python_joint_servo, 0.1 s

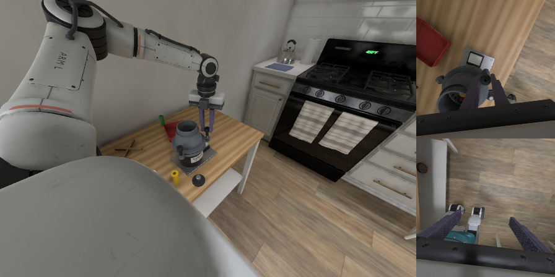R joints 139 52 -103 121 -51 97 -111, 313 -203 355, 0 0 -100, 0 -100 0, 128. L joints -44 127 28 92 116 -69 49, 473 408 182, 1 1 -100, 49 -87 0, 26. Torso joints 368. Base. Head 45 42. Camera 129 59 563, 53 52 -67, 71 -71 0
right.servo_j([2.423, 0.904, -1.799, 2.120, -0.896, 1.692, -1.945])
right.gripper.move(0.128)
left.servo_j([-0.769, 2.211, 0.495, 1.606, 2.023, -1.201, 0.854])
left.gripper.move(0.026)
torso.move(0.368)
base.move(0.000, 0.000, 0.000)
head.move(0.783, 0.732)

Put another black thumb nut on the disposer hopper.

right.servo_j([2.424, 0.905, -1.799, 2.121, -0.896, 1.692, -1.945])
left.servo_j([-0.776, 2.216, 0.495, 1.605, 2.026, -1.202, 0.855])
left.gripper.move(0.000)
